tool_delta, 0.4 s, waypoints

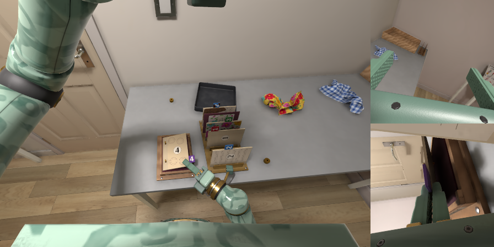R 5 541 207, -71 17 69, 25 97 2, 4. L 117 19 225, 99 7 15, 17 -23 -96, 110. Base. Head 0 54. Camera 594, 0 81 59, 100 0 0

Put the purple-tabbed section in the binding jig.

R500500499500500500517 L500500500 B500500500
